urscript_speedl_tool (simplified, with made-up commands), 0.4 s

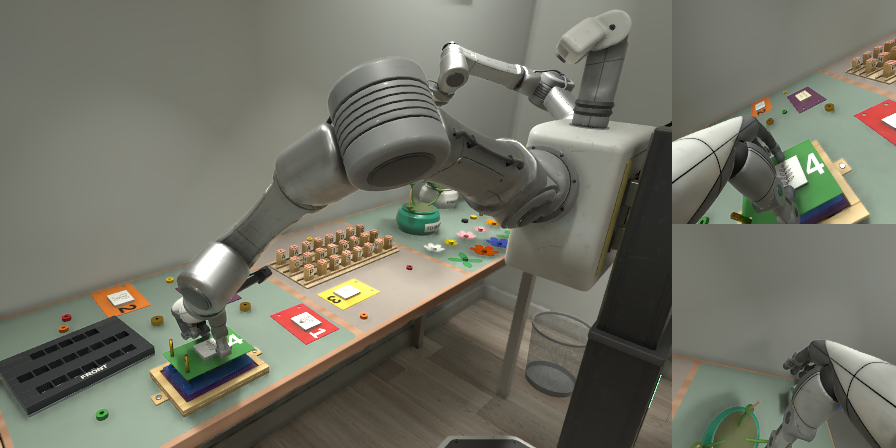R 290 252 1464, 0 100 0, -31 0 95, 104, tips 9 -10 133, 25 112 135, 7 113 135, -11 113 131. L -198 507 685, 13 98 14, 71 1 -71, 23, tips 15 -22 122, 18 -74 124, 7 -48 68, -11 -46 60. Base. Camera 569, 2 36 93, 100 -5 0

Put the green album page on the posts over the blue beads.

right: speedl(in_tool([0.000, 0.000, 0.000, 0.00, 0.00, 0.00]), a=5)
right: rq_move(0)
right: set_thumb([0.000, 0.000, 0.000])
right: set_index([0.000, 0.000, 0.000])
right: set_middle([0.000, 0.000, 0.000])
right: set_ring([0.000, 0.000, 0.000])
left: speedl(in_tool([-0.006, 0.001, 0.038, 0.00, 0.00, 0.00]), a=5)
left: rq_move(237)
left: set_thumb([0.000, 0.000, 0.000])
left: set_index([0.000, 0.000, 0.000])
left: set_middle([0.000, 0.000, 0.000])
left: set_ring([0.000, 0.000, 0.000])
set_base([0.000, 0.000, 0.000])
